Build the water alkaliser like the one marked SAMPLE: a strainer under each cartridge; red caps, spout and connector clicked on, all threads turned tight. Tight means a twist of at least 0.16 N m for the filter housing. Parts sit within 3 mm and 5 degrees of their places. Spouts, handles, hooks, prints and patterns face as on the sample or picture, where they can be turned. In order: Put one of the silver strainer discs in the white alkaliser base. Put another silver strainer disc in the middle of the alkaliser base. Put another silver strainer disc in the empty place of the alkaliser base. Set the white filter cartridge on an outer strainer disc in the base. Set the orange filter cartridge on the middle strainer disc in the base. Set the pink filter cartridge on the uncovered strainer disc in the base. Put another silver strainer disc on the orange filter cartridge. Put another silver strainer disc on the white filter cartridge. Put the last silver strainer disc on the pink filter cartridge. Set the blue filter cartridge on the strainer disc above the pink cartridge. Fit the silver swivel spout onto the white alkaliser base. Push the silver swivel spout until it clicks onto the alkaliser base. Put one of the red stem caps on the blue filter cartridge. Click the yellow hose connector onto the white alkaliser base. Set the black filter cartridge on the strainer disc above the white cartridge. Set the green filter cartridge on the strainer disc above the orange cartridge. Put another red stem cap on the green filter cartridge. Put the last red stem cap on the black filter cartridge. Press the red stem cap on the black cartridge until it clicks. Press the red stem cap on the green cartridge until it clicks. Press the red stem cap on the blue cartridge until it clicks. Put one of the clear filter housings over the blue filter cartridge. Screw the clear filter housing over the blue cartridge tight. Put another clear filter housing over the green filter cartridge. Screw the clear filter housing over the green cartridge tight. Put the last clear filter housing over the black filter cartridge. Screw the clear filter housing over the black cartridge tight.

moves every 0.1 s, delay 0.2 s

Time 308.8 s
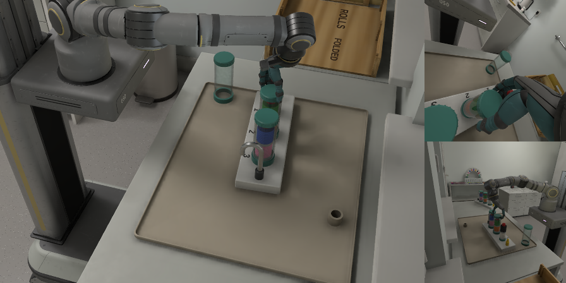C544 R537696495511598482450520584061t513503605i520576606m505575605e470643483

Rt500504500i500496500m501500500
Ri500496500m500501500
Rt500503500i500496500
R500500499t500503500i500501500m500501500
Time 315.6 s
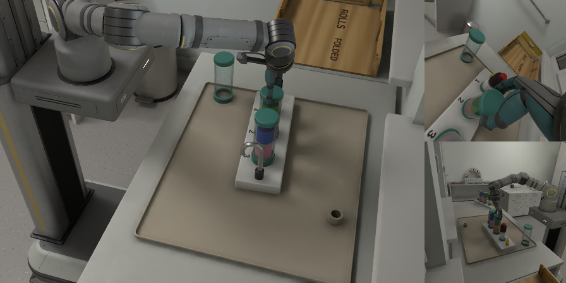C544 R537698495492598481536521591050t512509605i520571605m506572605e457636473

R501500498500544500500t502518498i499491500m499490499
R500500498500529500500
R500500499500516500500
R500500499
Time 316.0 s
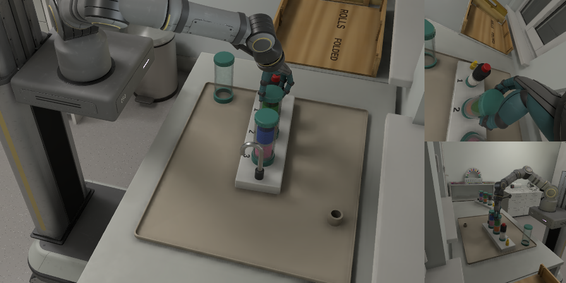C544 R537698495482598490585521548050t512509605i521571605m506572605e450622477

Rt504518497
hold
hold
Rt502509500i499495500m500495500
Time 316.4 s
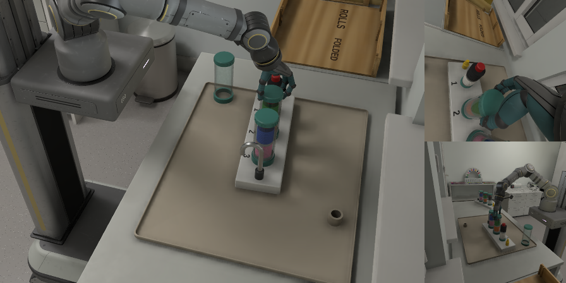C544 R537698495481598492589520540049t511509605i521571606m506572605e450621478

R500500499499499501500t499500500i500499500m500499500
Rt500499500i500501500m500501500
R500500499t500499500i500502500m500502500
Rt500498500i500502500m500502500
R500500499500499500500t500498500i500503500m500503500
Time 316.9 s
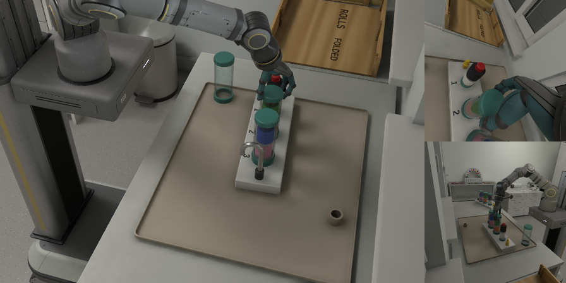C544 R537698495481598492589521541053t511507604i521572606m506573605e450621478

Rt500491500i499509500m500508500
Rt501492500i499508500m499506500
Ri499504500
hold
R500497500500493500500
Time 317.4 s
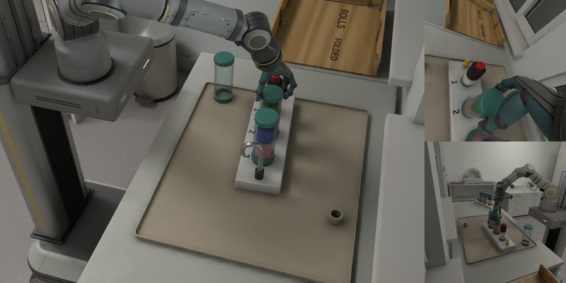C544 R537698495481598491589521541067t511501605i521580606m506580605e450621478

R500494500500481500500
R500491501500463500500
R500491500500446500500
R499493500500434500500
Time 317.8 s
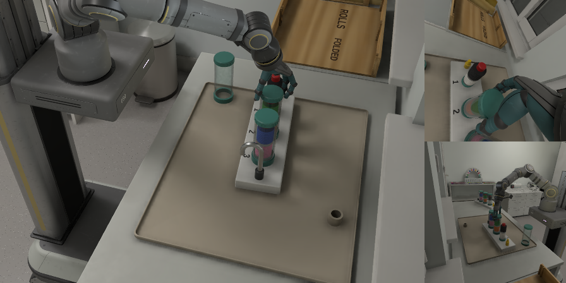C544 R537697495482598490586521547069t512498605i520580606m505581605e450622477

R499496500501427500500
R498500500501425500500t501505500i500497500m500495500
R498505500500425500500
R498508500500431500500i500497500
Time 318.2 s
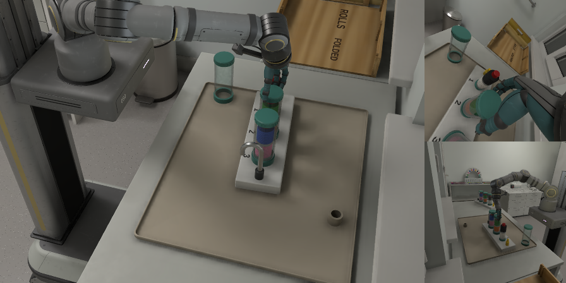C544 R537695495492598481538521590069t512498605i520580606m505581605e457634474

R499509500500441500500t500504500i500497500m500495500
R499507500500457500500t500504500i500497500m500495500
Rt500504500i500497500m500495500
R499502500499490500500t500504500i500497500m500498500
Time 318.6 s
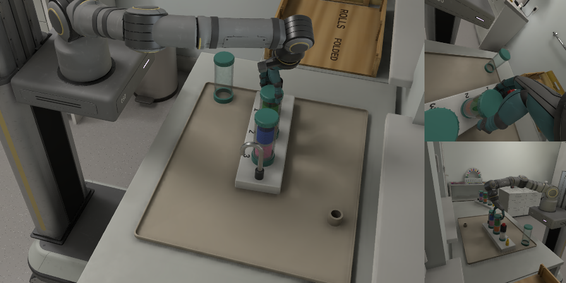C544 R537697495509598482456520588059t513504605i520576606m505575605e470644483

R500500499t500504500i500497500m500501500
Rt500499500i500497500
Ri500496500
R500499500500500500500t500504500i500499500m500497500
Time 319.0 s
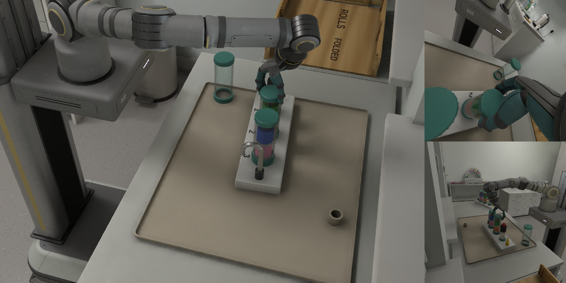C544 R537698495512598483444521580053t513507605i520573606m505573605e471645484

Rt500512499i500496500m500493499
R500499499t501519498i499493500m500490499
Ri499491500
Rt501518497i499490499m500489498
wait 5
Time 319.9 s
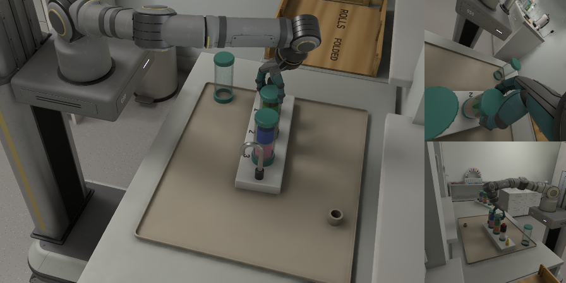C544 R537698495512598483444520580050t512510604i520572605m505572605e471645484

hold
R499499499
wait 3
R499498499500509500500
R500499499500518500500
R500499499500526500500
R500499500500529500500t505518498
R501499500500530500500
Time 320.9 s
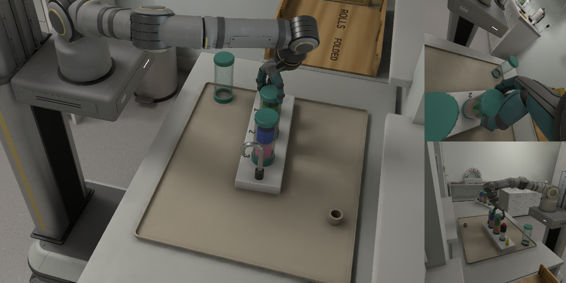C544 R537698495509598482453520586050t510510604i521572605m505572605e470644483

R501499500500529500500
R500500499500493500500t508518498
hold
Rt512518498
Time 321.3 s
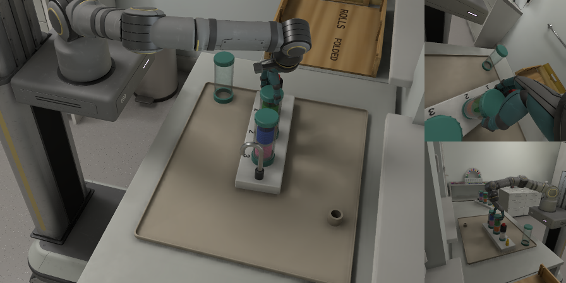C544 R537698495503598480482520596049t507510604i521571605m506573605e466642479

hold
R499499499t505518498i498491500
Rt502511499i499494500m500494499
R499499499500499500500t500502500i500499500m500499500
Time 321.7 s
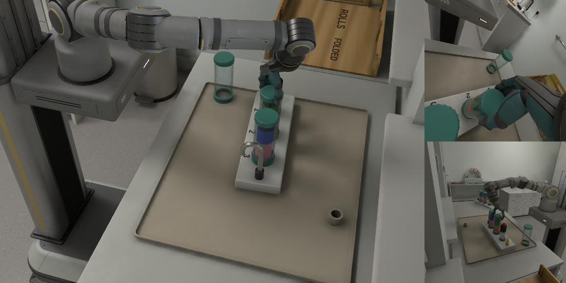C544 R537698495506598481465520592050t514509604i520572605m505572605e468643481

Rt500499500i501500500m500501500
Rt500498500i500501500m500501500
Rt500498500i500502500m500502500
Rt500498500i500503500m500502500
Rt500492500i500507500m500507500
Rt500491500m501508500
Rt500493500i500504500m501506500
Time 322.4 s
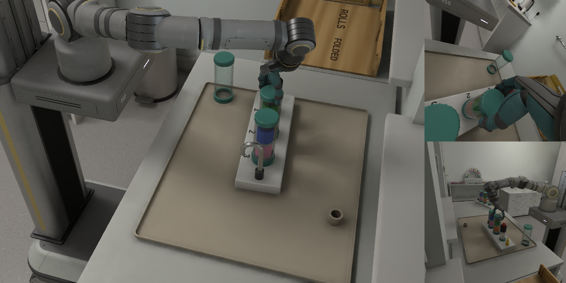C544 R537698495507598481464520591055t513507604i520575605m505575605e468643481

Rm501501500
R500500500m500499500
hold
R500501501
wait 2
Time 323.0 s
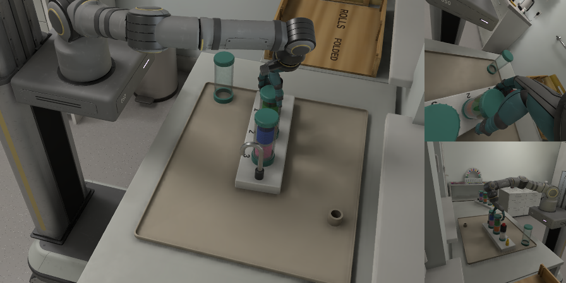C544 R537698495507598481464520591070t512498605i520580605m505581605e468643481

hold
R500490499
R499478499t500503500i500497500m500497500
R499461500500499500500i500498500m500498500
R498450501500496500500t500509501i499495501m500495500
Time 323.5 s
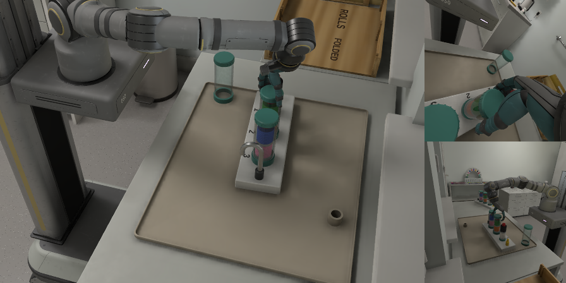C544 R537698495507598481464520591070t512498605i520580605m505581605e468643481

R494447508501484500500t500501500i500499500m500499500
R489450516502470501500t500507500i500496500m500496500
R484459525502457502500t500498499i500500499m500501500
R481469531502451502500i500501500
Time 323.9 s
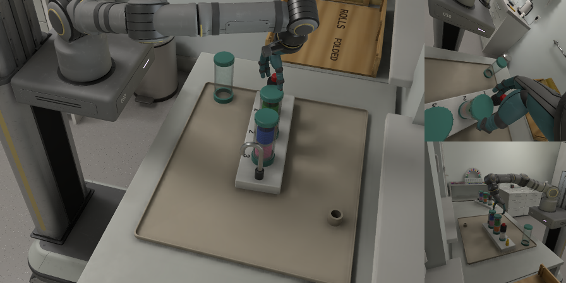C544 R537684496508598482460520589060t513504605i520577606m505577605e469638484

R479478534502449503500t500496500m500501500e503480520
R478484535502449503500e498471523
R478489535501449504500e496466528
R478493534501449504500e494467527
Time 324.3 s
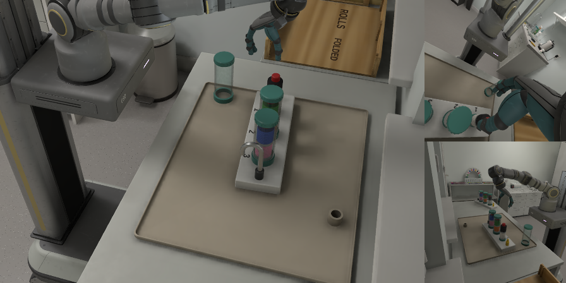C544 R531672505514598489421517559062t513502604i520577605m505577605e470633490

R479497533501449504500e494473524
R480500532500449504500
R480504532500449504500
R481507532499449504500
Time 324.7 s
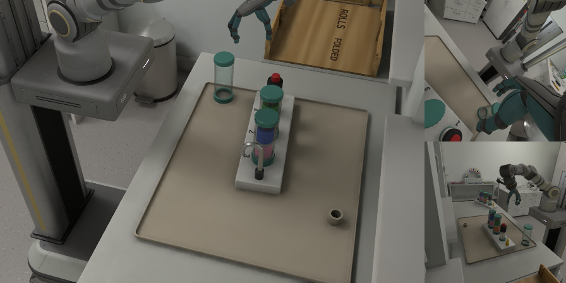C544 R524669517513599498401513505063t513501605i520577606m505577605e469622499

R481511531499449504500
R482515530498449503500e492485514
R483520529498449503500e491485514
R484525527498450502500e489482517
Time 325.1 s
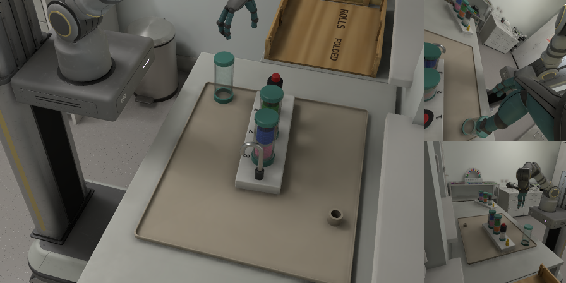C544 R517672527508600503414509449063t513501605i520577606m505577605e467618503

R486531523497450502500e491487514
R488535520497450502500
R490540516497450501500
R493542512497453501500
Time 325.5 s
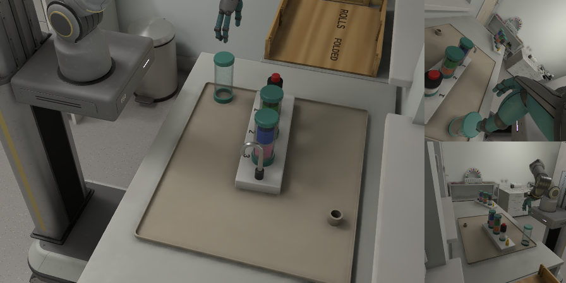C544 R511681537502600503462504407063t513501605i520577606m505577605e463612509

R495540507498460501500
R497534504498469500500
R499522502500481500500
R499511500
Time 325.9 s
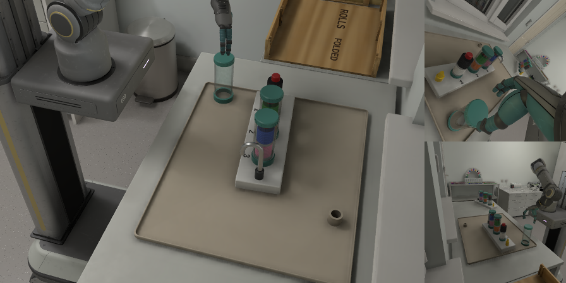C544 R509693541500600500509500400063t513501605i520577606m505577605e463612509

hold
R500500499500500500500
hold
hold
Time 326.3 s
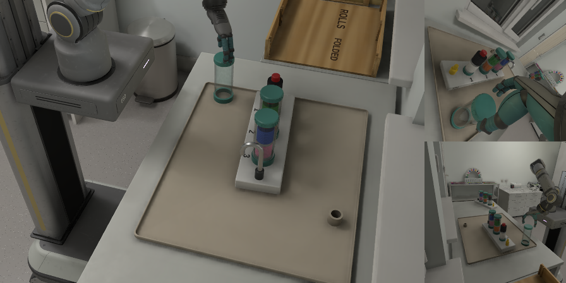C544 R508699542500600500525500403063t513501605i520577606m505577605e464613508

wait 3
R500500498
hold
hold
R501499499
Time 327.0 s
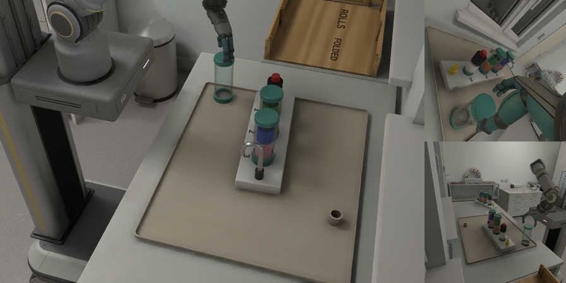C544 R508699542500600500525500403063t513501605i520577606m505577605e464613508

hold
hold
hold
R500500499e497495504
Re491487515
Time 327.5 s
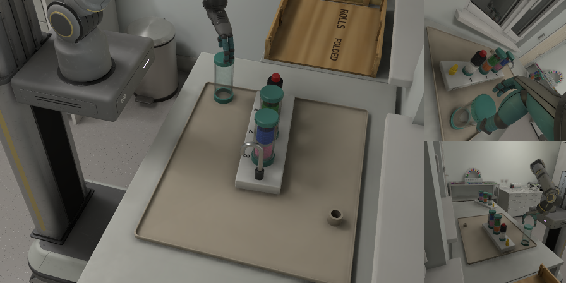C544 R508698542500600500525500403063t513501605i520577606m505577605e464613508

R499500499e484480526
Re481478532
Re480481533
Re481484531
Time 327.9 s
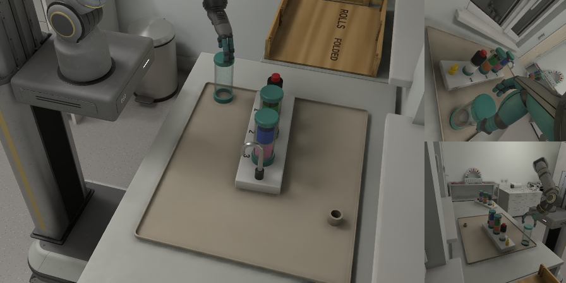C544 R508699541500600499525499403063t513501605i520577606m505577605e462610512

Re482488529
Re484490527
Re487493523
R501499499
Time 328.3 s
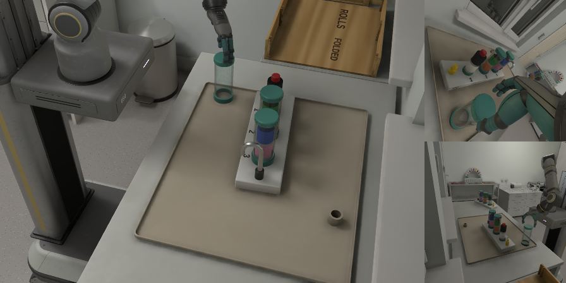C544 R508699541500600500525500403063t513501605i520577606m505577605e455604522

hold
hold
hold
R500501499
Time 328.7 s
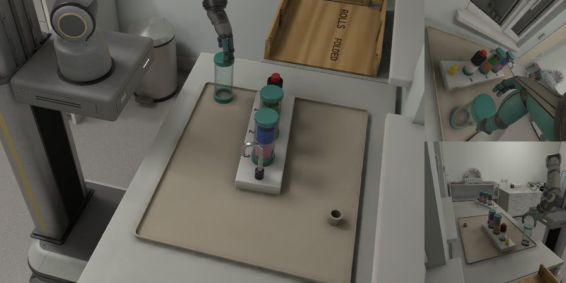C544 R508699541500600500525500403063t513501605i520577606m505577605e452602528

R500507499
R501514499t500502500i500498500m500497500
R501520500t500504500i500496500m500495500
R501521500m500495500
R500515499t500504500i500496500m500495500
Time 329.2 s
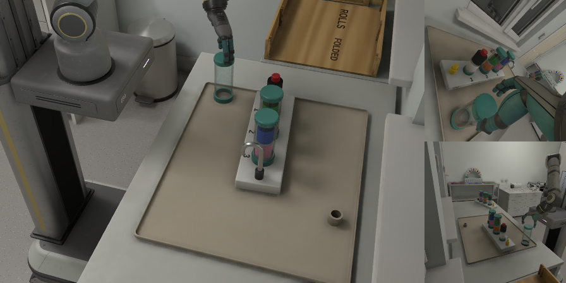C544 R509701541500600499525499403062t513502605i520576606m505576605e454604528

R500508499t500504500i500496500m500495500
Rt500504500i500496500m500495500
Rt500504500i500496500m500495500
Rt500499500i500495500m500501500
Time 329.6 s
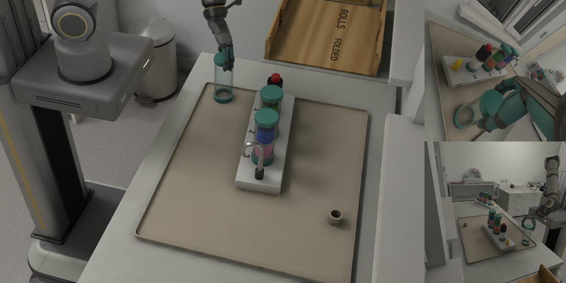C544 R509706542500600500525500403052t513506605i520571606m505570605e456605529

Rm500501500
Rt500504500i500499500m500497500
Rt501517498i499495499m500492498
Rt502528496i499490499m500487497
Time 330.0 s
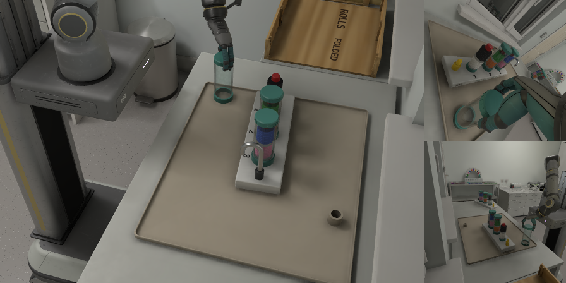C544 R509706542500600500525500403050t513506605i520568606m505569605e456605529

Rt502529495i499488498m500487497
Rt502529494i499485498m500484496
hold
Rt501528494
hold
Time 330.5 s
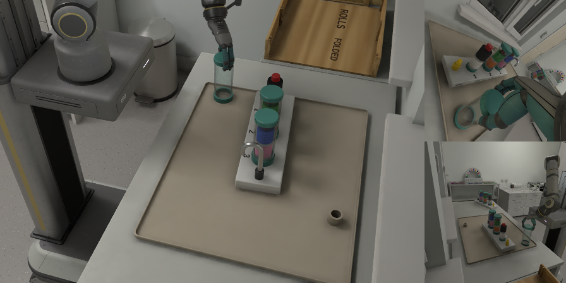C544 R509706542500600500525500403047t513509604i520568605m506568605e456605529

R500498499
R500489499
R500477499500499500500
R501460498500497500500
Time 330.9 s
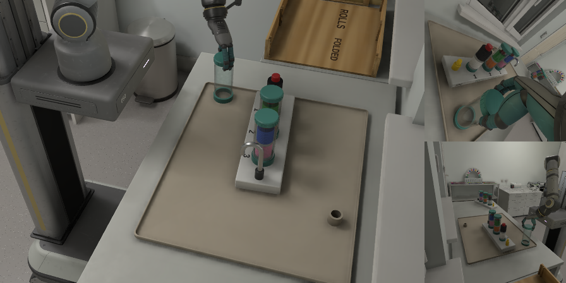C544 R509706542500600500525500403046t513509605i521568605m506568605e456605529

R503446496500493500500
R510437492500486500500
R518434485500478500500
R528438478500472500500
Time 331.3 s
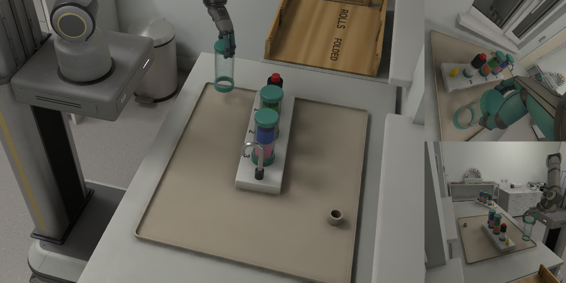C544 R510690541500600500531500405046t513509605i521568605m506568605e446599527

R536444470500469500500
R544452465500468500500
R549460461500468500500
R551470459499470500500
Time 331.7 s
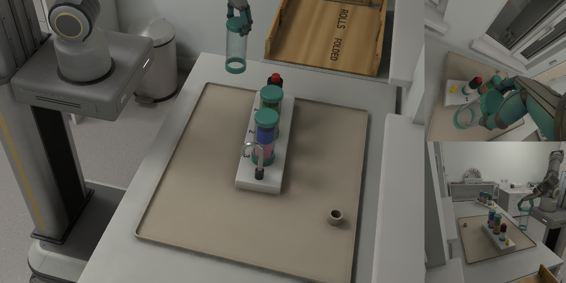C544 R518673534500600500557500418046t513509605i521568605m506568605e437596524

R550479459499473499500t503528494m499484496
R542491465499479499500
R532500474500485499500
R519505485500491500500
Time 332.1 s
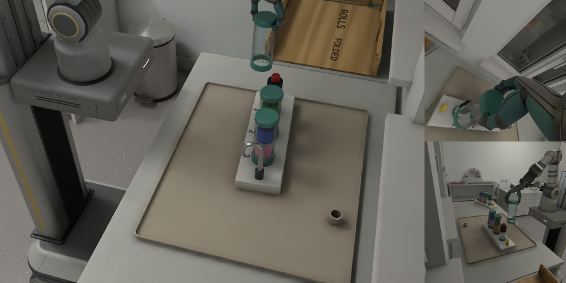C544 R537663521500600500582500443046t513509605i520568605m505568605e439596519

hold
hold
hold
hold
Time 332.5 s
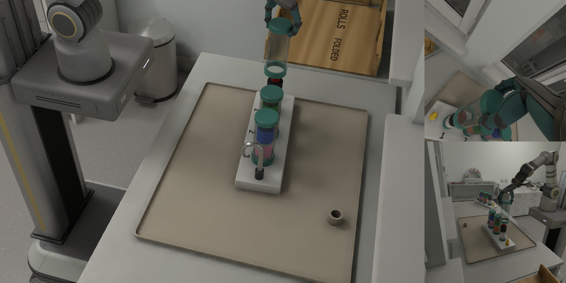C544 R542665517500600499586500449046t514509605i520568605m505568605e442597517

hold
hold
R499499500
hold
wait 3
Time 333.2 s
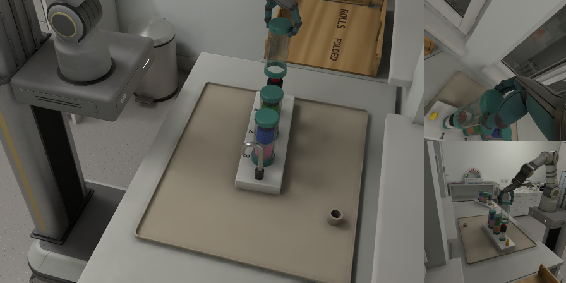C544 R541664517500600499586500449046t514509605i520568605m505568605e442597518

R501504499
R501508499500500499500
R501512499
R501514499t501528494
R500514499
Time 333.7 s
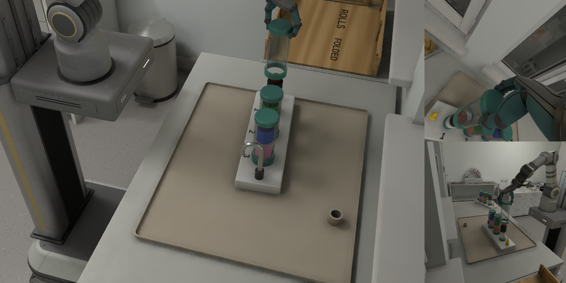C544 R542667517501600499586499449046t514509605i520568605m505568605e443598517

R500514499
R500515499
R500517499
R500522500
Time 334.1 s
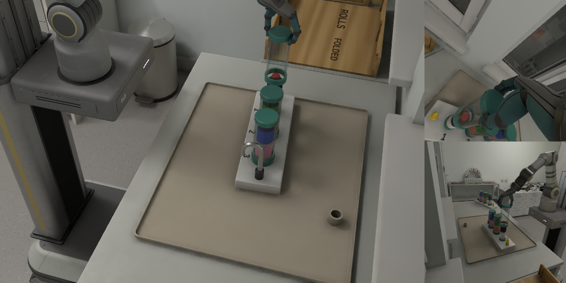C544 R542671517501600499586499449046t514509605i520568605m505568605e444598517

R500528500
R500533500
R500536499
R500537499
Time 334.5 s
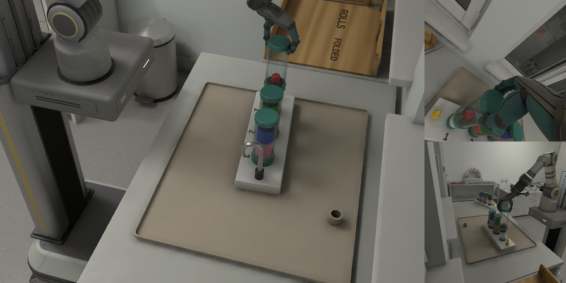C544 R542680517501600499586499449046t514509605i520568605m505568605e447600517

R500537499
R500533499
R499528499e513508505
R499518499
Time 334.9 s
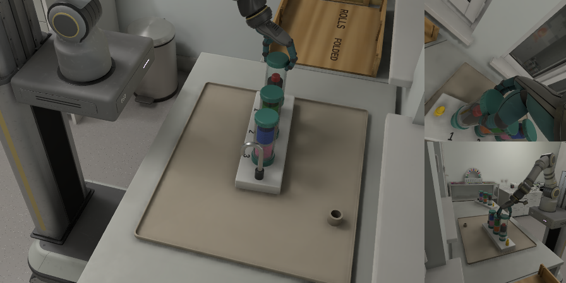C544 R542691517501600499586499449046t514509605i520568605m505568605e451602517

Rt500528494
R500502499
hold
hold
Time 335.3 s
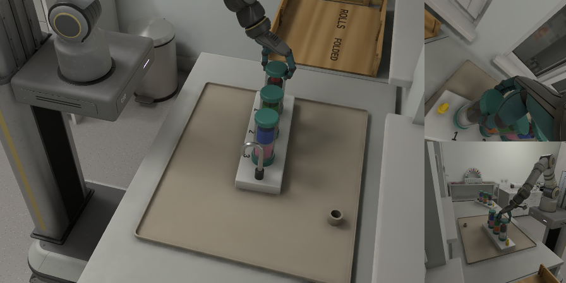C544 R542696517501600499586499450046t514509605i520568605m505568605e455604518

R500501498500509500500t499525495i498487498m500486497
R499501498500520500500t499523496i498488498m500487497
R499501498500534500500t499522496
R499501497500544500500t500521497i499489499m500488498
R498501497500550500500i499490499
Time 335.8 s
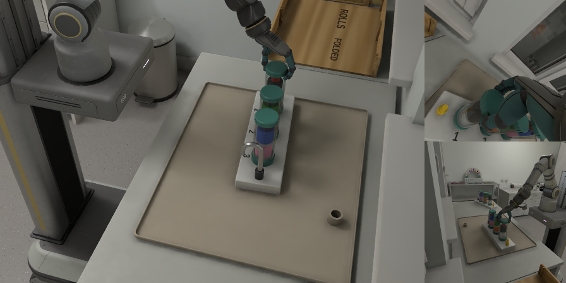C544 R542697517502600500580499440047t512509604i520568605m505568605e456605520

R498501498500553500500t501521497m500489498
R498501498500554500500t501521497
R498501498500554501500t501520497i498491499
R497501498501554501500
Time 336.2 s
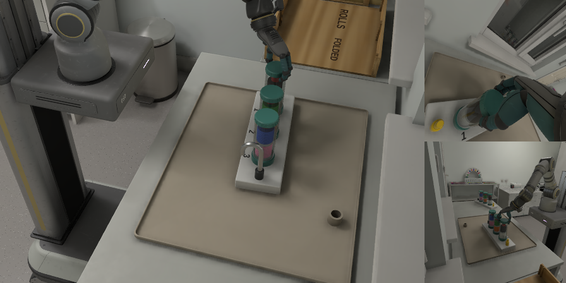C544 R542697517502600499544499410047t512508604i520567605m506568605e462609523

R497501499501553501500m500490498
R497501499501553500500
R497501500500552500500t501515499i499494500m500493499
R497501500500546500500t500505500i500498500m500497500
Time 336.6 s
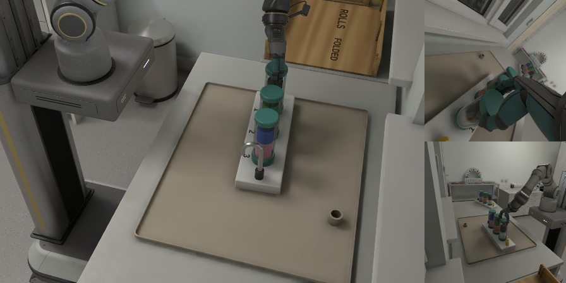C544 R542697517501600499485499401047t512508604i520567605m506567605e472620526

R497501500501537501500t500499500i500501500m500501500
R498501500501524501500t500499500i500501500
Rt500499500i500502500m500502500
Rt500499500i500503500m500503500
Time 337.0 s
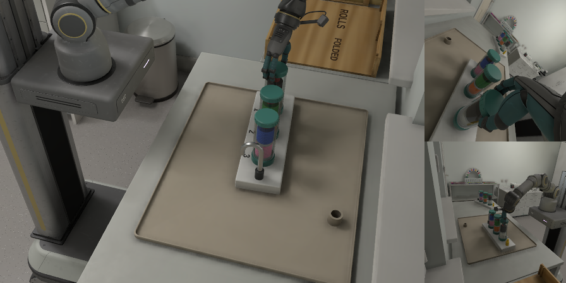C544 R541697517501600498437499423049t513506604i520568606m506568605e480635527

Rt500496500i500507500m500507500
Rt500491500i500511500m499511500
Rt500493500
Rt500497500
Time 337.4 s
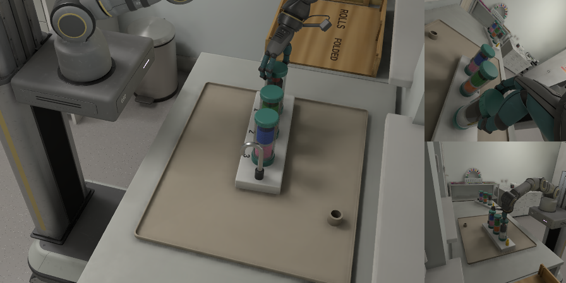C544 R541697517500600499429499430057t512503604i520573606m506573605e481639527

hold
R500496500501494499500
R501490500503483498500
R501486500505467496500
